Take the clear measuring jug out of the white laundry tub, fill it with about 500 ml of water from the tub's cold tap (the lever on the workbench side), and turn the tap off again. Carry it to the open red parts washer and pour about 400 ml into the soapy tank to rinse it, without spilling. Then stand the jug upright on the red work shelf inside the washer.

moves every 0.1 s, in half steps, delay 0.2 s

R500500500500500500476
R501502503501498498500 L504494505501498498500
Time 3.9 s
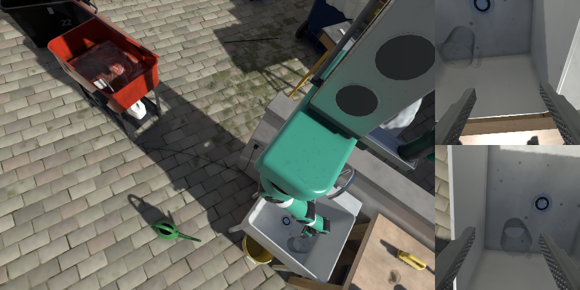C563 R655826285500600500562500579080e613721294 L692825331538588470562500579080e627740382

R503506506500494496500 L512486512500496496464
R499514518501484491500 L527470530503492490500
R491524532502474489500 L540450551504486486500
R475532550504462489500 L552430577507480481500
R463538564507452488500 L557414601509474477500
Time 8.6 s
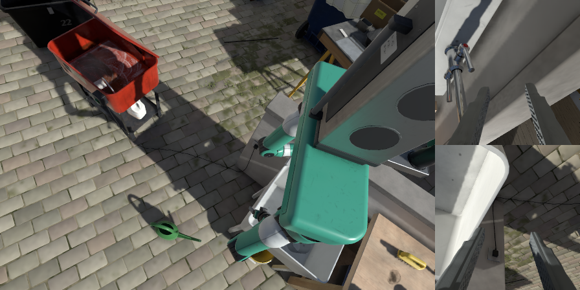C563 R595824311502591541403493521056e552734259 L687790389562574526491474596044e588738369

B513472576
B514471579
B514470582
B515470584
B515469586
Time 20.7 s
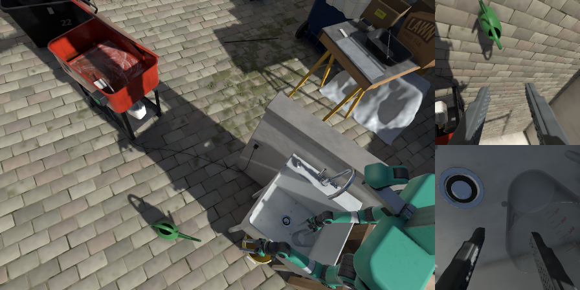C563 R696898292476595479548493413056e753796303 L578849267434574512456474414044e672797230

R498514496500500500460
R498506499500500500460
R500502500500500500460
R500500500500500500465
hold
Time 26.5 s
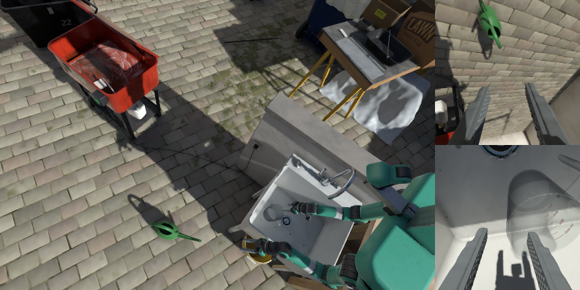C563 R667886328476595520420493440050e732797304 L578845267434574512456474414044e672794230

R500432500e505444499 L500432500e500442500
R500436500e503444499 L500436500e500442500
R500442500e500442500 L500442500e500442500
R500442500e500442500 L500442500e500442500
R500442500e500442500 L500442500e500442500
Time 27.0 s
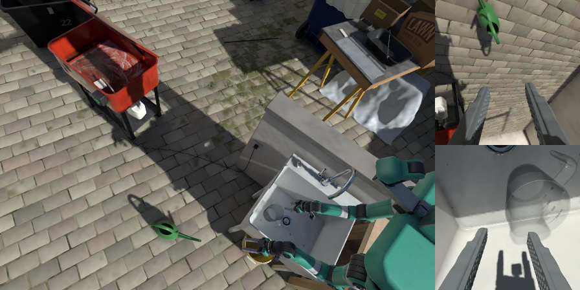C563 R667873328476595520420493440050e733786304 L578833267434574512456474414044e672784230

R500444500e500442500 L500444500e500442500
R500442500e500442500 L500442500e500442500
R500444500e500442500 L500444500e500442500
R500442500e500442500 L500442500e500442500
R500442500e500442500 L500442500e500442500
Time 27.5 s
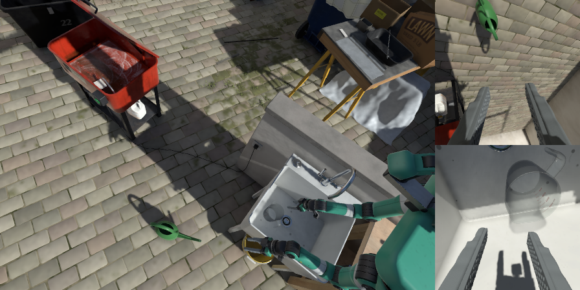C563 R667862328476595520420493440050e733775304 L578821267434574512456474414044e672772230

R500442500e500442500 L500442500e500442500
R500444500e500442500 L500444500e500442500
R500446500e500442500 L500444500e500442500
R500442500e500442500 L500442500e500442500
R500440500e500442500 L500442500e500442500
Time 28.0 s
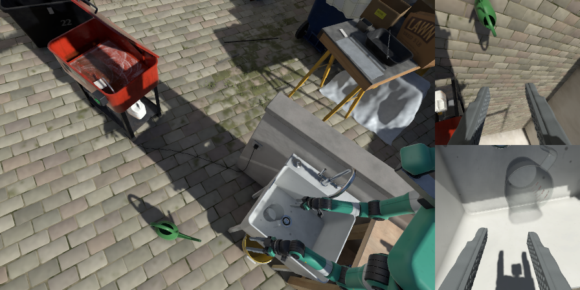C563 R667851328476595520420493440050e733763304 L578810267434574512456474414044e672761230

R500440500e500442500 L500442500e500442500
R500442500e500442500 L500442500e500442500
R500444500e500442500 L500442500e500442500
R500446500e497442501 L500444500e500442500
R500452500e495442501 L500452500e500442500
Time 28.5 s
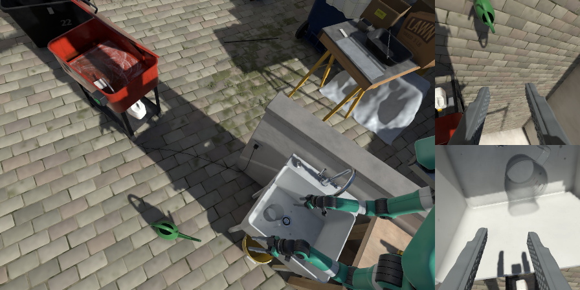C563 R667839328476595520420493440050e733752304 L578799267434574512456474414044e672749230

R500460500e492448502 L500462500e500448500
R500472500e495462501 L500474500e500462500
hold
hold
L500496500
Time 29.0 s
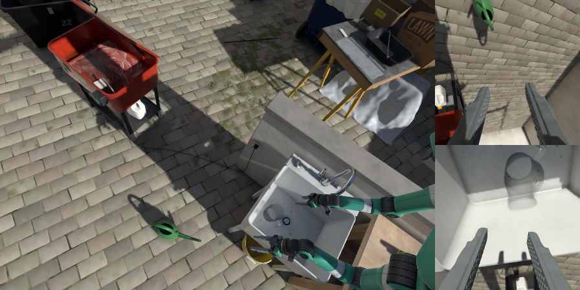C563 R667831328476595520420493440050e732741304 L578790267434574512456474414044e672739230

hold
hold
hold
R487490502501500503500 L506502510501504498536
R469480505502498508494 L513506521501506498500
R438456508506496517500 L529514545504514498500
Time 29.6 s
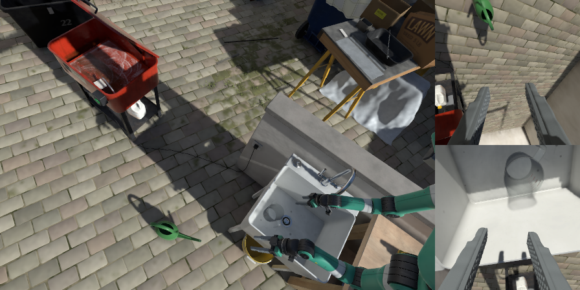C563 R667830328476595520420493440050e732740304 L578790267434574512456474414044e672738230

R408436511508492526500 L546522564505520496500
R381410514513490533500 L564530584507528492500
R365390514514488539500 L579534595506534490500
R358374512515488541500 L593538598507538488500
R359364508514490543500 L603540597507540488500
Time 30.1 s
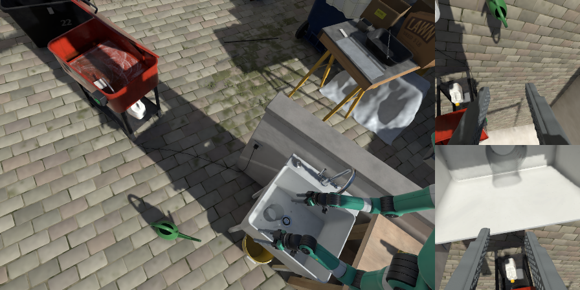C563 R652820330462590524424485437044e730740304 L586793278437575521446477419051e671737228

R365356505513490545500 L616542591506540485500
R373350500515490546500 L624542584505542484500
R382344496515490546500 L635542574505544484500
R391338492515490546500 L643544565503546483500
R400332488512490547500 L648544552502546485500
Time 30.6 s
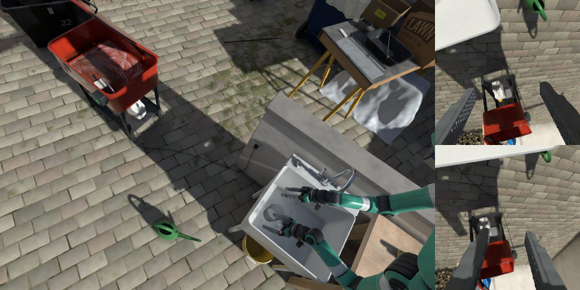C563 R625792331436572528436471429044e725740305 L606801296452579538425485436080e667737222

R410328484512490547500 L652544538500546484500
R421326481512490547500 L652544522498546483500
R431322478512490547500 L650544509498544483500
R442320476512492547500 L638542497497542485500
R452318474512492547500 L622536490496536486500
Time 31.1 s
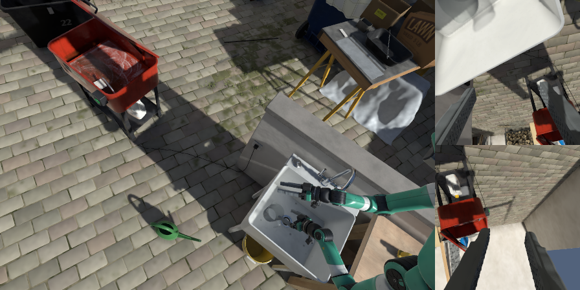C563 R606759328416546528452459423044e719739305 L635810305473582550408493461080e659737218

R465316473510494546500 L593528487497530489500
R473316470510492546500 L567518488498520492500
R486316469509494547500 L537512492499512495500
R497318470509494547500 L519506495
R509320468509494547500
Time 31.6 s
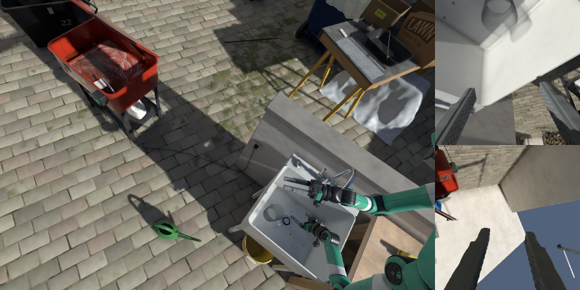C563 R598723323405516526469453417044e713738305 L655816304489584553402499481080e651737218

R518320469509494547500
R530322469508494546500
R539326469507496548500
R547338472506496545500
R547356474506496541500
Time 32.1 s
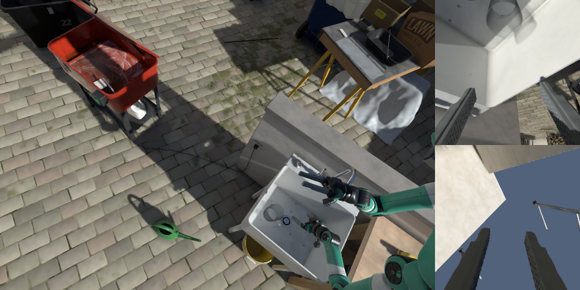C563 R601687317404484522488451414044e708736304 L656816303491585553401500483080e651737218

R542388480504496533500
R531420486502498524500
R518454492
hold
R503494499501500503500
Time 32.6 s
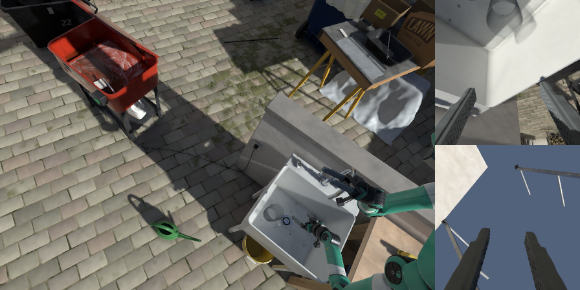C563 R609663313410462520501452412044e703734302 L656816303491585553401500483080e651737218

hold
hold
hold
R500502500 L500502500
R500508500e500508500 L500506500e500508500
R500516500e500516500 L500516500e500518500
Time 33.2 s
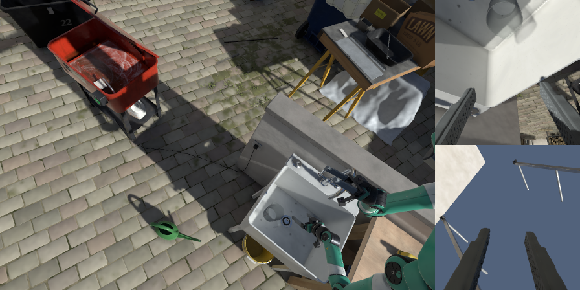C563 R610661312411460520502452412044e702734302 L656816303491585553401500483080e651737218

R500528500e498528499 L500528500e500530500
R500538500e498538499 L500538500e500540500
R500548500e500548500 L500548500e500548500
R500558500e504554500 L500558500e501554503
R500568500e511560502 L500568500e501558505
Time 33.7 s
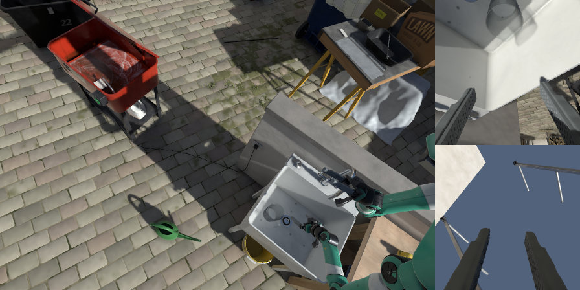C563 R610666312411460520502452412044e703738302 L656821303491585553401500483080e651740218

R500568500e509560501 L500568500e501558505
R500564500e504558500 L500564500e501558503
R500558500e500558500 L500558500e500558500
R500556500e497558501 L500556500e500558500
R500556500e497558501 L500556500e500558500
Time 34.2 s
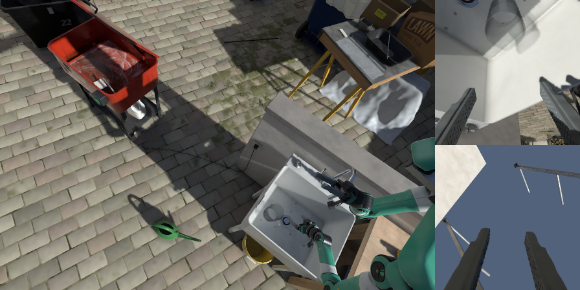C563 R610679312411460520502452412044e704749302 L656833303491585553402500483080e651751218

R500558500e500558500 L500558500e500558500
R500556500e498556499 L500556500e500558500
R500558500e500558500 L500558500e500558500
R500556500e497556501 L500556500e500558500
R500558500e500558500 L500558500e500558500
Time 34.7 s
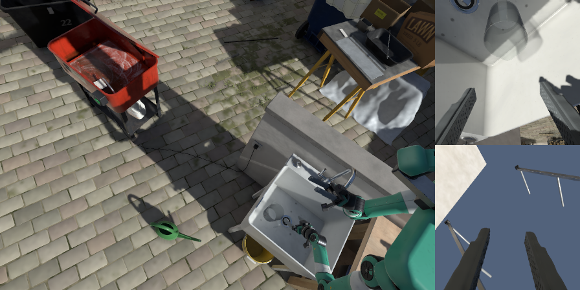C563 R610690312411460520502452412044e704761302 L656845303491585553401500483080e651763218

R500556500e500558500 L500556500e500558500
R500558500e500558500 L500558500e500558500
R500556500e500558500 L500556500e500558500
R500558500e500558500 L500558500e500558500
R500556500e498556499 L500556500e500558500
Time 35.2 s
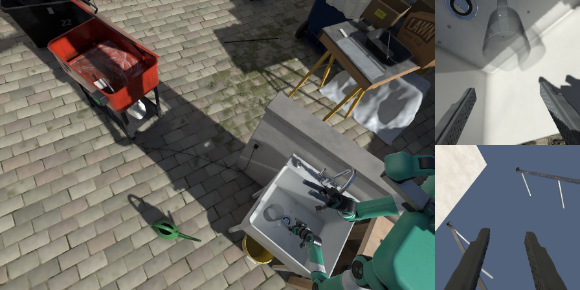C563 R610701312411460519502452412044e704772302 L656856303491585553401500483080e651774218

R500558500e500558500 L500558500e500558500
R500558500e500558500 L500558500e500558500
R500558500e500558500 L500558500e500558500
R500556500e498558499 L500556500e500558500
R500558500e500558500 L500558500e500558500
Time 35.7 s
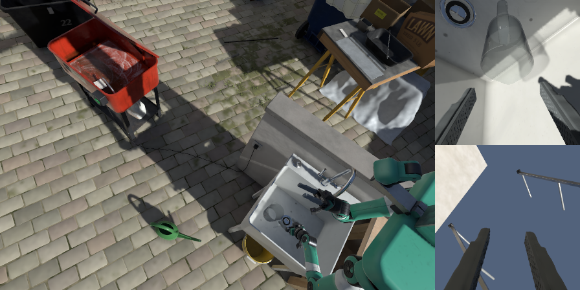C563 R610713312411460520502452412044e704783302 L656868303491585553401500483080e651786218

R500558500e500558500 L500558500e500558500
R500558500e500558500 L501560498e500558500
R500558500e500558500 L500558500e500558500
R500558500e500558500 L500558500e500558500
R500556500e498556499 L500556500e500558500
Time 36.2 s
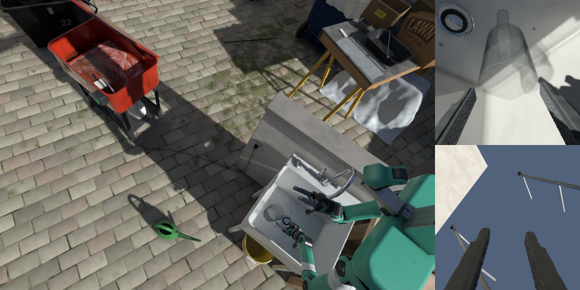C563 R610724312411460520502452412044e704795302 L656879303491585553402500483080e651797218

R500550500e494554499 L500550500e499556497
R500540500e488550500 L500540500e499552495
R500530500e491538499 L500530500e499540495
R500518500
L500508500
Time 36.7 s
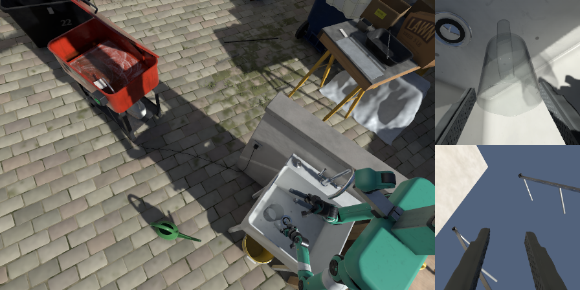C563 R610734312411460520502452412044e703806302 L656889303491585553401500483080e651808218

L500504500
hold
hold
hold
L499512502
L499524502
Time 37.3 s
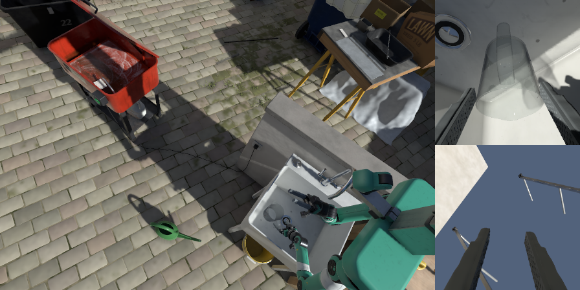C563 R610736312411460520502452412044e702809302 L656891303491585553401500483080e651811218

L500548504499502502500
L500568504
L500582507
L499588509498502499460
L498584511498500499460
